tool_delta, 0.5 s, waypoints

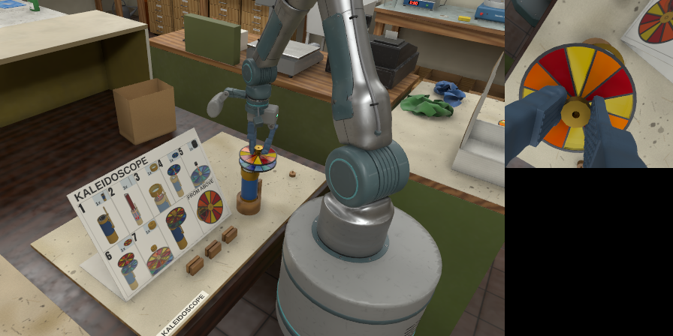R 39 628 1017, 0 100 -1, -97 0 26, 23. Camera 849, 3 57 82, 100 -5 0

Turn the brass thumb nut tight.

R497500500500499530495
